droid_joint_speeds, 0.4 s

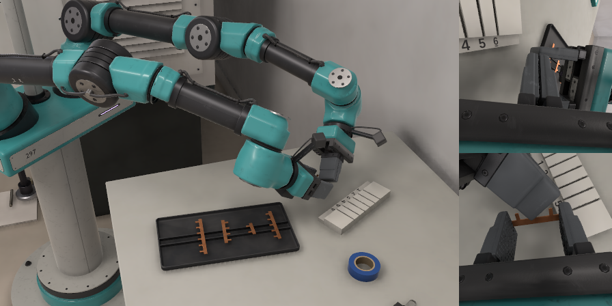R joints -13 77 36 37 43 102, 885 76 72, 36 75 -56, 90 -43 0, 51. L joints -1 78 22 37 66 -24, 902 98 86, 27 -79 -55, -31 -62 72, 1. Camera 1265 -771 798, -48 66 -58, 81 59 0

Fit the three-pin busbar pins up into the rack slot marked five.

[0.00, 0.00, 0.00, 0.00, 0.00, 0.00, 0.34, 0.00, 0.00, 0.00, 0.00, 0.00, 0.00, 1.00]
